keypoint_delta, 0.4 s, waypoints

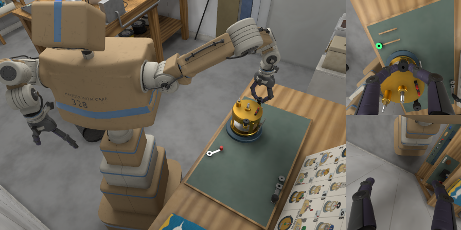R -483 714 543, 0 100 0, 99 0 -16, 126, tips 0 -74 146, 0 74 147. L 326 830 831, 0 100 0, 66 0 -75, 18, tips 0 17 146, 0 -17 146. Base. Camera 999, -6 74 67, 100 8 0

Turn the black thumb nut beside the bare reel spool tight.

R500500500500500500500500500 L501499503472500506533500494t500486494i500522491
